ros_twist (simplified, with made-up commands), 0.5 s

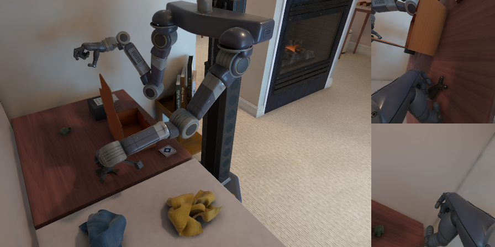R 416 -435 272, 65 -8 -76, 73 -20 65, 30, tips 16 16 107, 16 78 108, 6 44 75, -10 41 66, -22 39 60. L 594 24 -1, 37 -28 -89, 59 80 0, 30, tips 16 -16 107, 16 -78 108, 6 -43 74, -10 -40 66, -22 -39 60. Base. Camera 852 802 748, -55 -62 -56, -75 67 0

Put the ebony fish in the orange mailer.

right_twist: {linear: {x: 0.000, y: 0.000, z: 0.000}, angular: {x: 0.00, y: 0.00, z: 0.00}}
right_gripper: {position: 0.030}
right_thumb: {thumb_x: 0.000, thumb_y: 0.000, thumb_z: 0.000}
right_index: {index_x: 0.000, index_y: 0.000, index_z: 0.000}
right_middle: {middle_x: 0.000, middle_y: 0.000, middle_z: 0.000}
right_ring: {ring_x: 0.000, ring_y: 0.000, ring_z: 0.000}
right_little: {little_x: 0.000, little_y: 0.000, little_z: 0.000}
left_twist: {linear: {x: 0.000, y: 0.000, z: 0.000}, angular: {x: 0.00, y: 0.00, z: 0.00}}
left_gripper: {position: 0.019}
left_thumb: {thumb_x: 0.002, thumb_y: -0.011, thumb_z: -0.001}
left_index: {index_x: 0.002, index_y: 0.015, index_z: 0.000}
left_middle: {middle_x: 0.000, middle_y: 0.000, middle_z: 0.000}
left_ring: {ring_x: 0.000, ring_y: 0.000, ring_z: 0.000}
left_little: {little_x: 0.000, little_y: 0.000, little_z: 0.000}
cmd_vel: {linear: {x: 0.000, y: 0.000}, angular: {z: 0.000}}
